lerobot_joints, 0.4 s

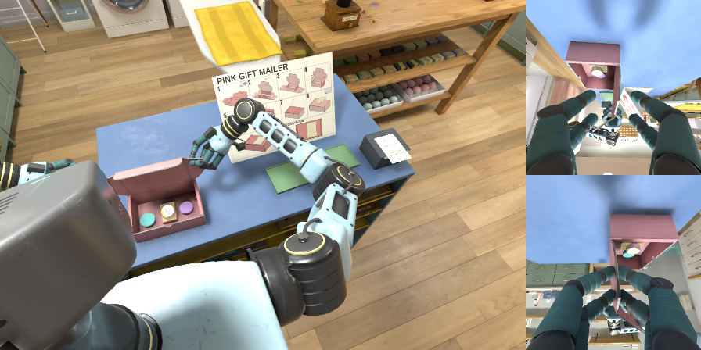R joints 48 44 -47 85 105 -75 -156, 523 -126 954, -1 76 -65, -100 0 1, 0, tips 19 -3 129, 19 10 129, -19 11 128, -19 -2 129. L joints 78 57 -85 84 133 -66 -166, 523 169 987, -1 -77 -64, 100 0 -2, 45, tips 19 30 131, 19 -31 131, -19 -30 131, -19 31 131. Torso joints 710. Base. Camera -8 -121 1627, 52 -21 -83, -35 -94 2
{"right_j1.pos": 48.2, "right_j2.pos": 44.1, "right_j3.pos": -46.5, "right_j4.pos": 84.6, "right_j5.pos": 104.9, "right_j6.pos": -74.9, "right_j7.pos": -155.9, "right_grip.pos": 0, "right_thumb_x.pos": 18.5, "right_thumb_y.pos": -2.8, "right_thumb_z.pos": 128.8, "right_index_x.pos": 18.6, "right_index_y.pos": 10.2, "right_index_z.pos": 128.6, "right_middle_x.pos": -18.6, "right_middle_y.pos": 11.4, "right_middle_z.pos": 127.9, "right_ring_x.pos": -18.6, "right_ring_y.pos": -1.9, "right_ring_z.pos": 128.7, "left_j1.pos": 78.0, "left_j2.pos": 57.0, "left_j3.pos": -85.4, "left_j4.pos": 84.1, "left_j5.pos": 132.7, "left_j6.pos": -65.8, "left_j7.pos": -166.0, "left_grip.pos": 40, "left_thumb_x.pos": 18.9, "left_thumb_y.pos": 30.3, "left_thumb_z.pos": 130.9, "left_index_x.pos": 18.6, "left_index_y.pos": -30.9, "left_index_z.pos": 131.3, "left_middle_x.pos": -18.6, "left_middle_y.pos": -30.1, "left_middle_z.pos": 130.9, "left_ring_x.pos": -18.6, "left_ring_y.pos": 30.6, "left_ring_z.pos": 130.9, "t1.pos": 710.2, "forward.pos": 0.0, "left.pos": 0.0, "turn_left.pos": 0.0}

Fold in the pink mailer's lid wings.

{"right_j1.pos": 44.5, "right_j2.pos": 47.3, "right_j3.pos": -45.4, "right_j4.pos": 91.6, "right_j5.pos": 102.0, "right_j6.pos": -67.8, "right_j7.pos": -154.8, "right_grip.pos": 0, "right_thumb_x.pos": 18.5, "right_thumb_y.pos": 12.2, "right_thumb_z.pos": 119.9, "right_index_x.pos": 18.6, "right_index_y.pos": -14.3, "right_index_z.pos": 114.0, "right_middle_x.pos": -18.6, "right_middle_y.pos": -10.2, "right_middle_z.pos": 116.0, "right_ring_x.pos": -18.6, "right_ring_y.pos": 17.4, "right_ring_z.pos": 116.4, "left_j1.pos": 74.4, "left_j2.pos": 52.8, "left_j3.pos": -85.2, "left_j4.pos": 83.7, "left_j5.pos": 130.2, "left_j6.pos": -60.1, "left_j7.pos": -170.2, "left_grip.pos": 25, "left_thumb_x.pos": 18.9, "left_thumb_y.pos": 21.6, "left_thumb_z.pos": 130.9, "left_index_x.pos": 18.6, "left_index_y.pos": -21.5, "left_index_z.pos": 131.3, "left_middle_x.pos": -18.6, "left_middle_y.pos": -21.8, "left_middle_z.pos": 130.9, "left_ring_x.pos": -18.6, "left_ring_y.pos": 22.3, "left_ring_z.pos": 131.0, "t1.pos": 710.1, "forward.pos": 0.0, "left.pos": 0.1, "turn_left.pos": 0.0}
